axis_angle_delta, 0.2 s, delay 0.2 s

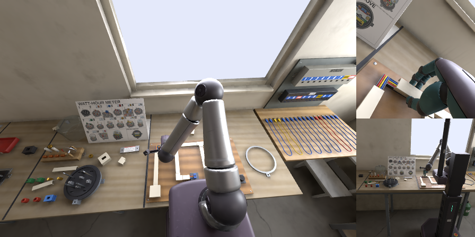R 426 204 903, 17 -1 -99, 99 1 17, 18, tips 15 28 124, 23 62 125, 6 61 125, -10 43 56, -22 42 51. Base. Head -4 51. Camera 19 149 1673, 63 -5 -77, -7 -100 0

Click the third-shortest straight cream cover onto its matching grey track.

position: 0.2 0.1 -0.6; rotation: 0.32 -0.84 0.43 1.2; gripper: 0.3; thumb: 0.1 2.1 -0.6; index: -0.1 -1.0 -0.4; middle: 0.0 -1.0 -0.5; ring: -0.1 0.0 0.1; little: 0.0 0.0 0.0
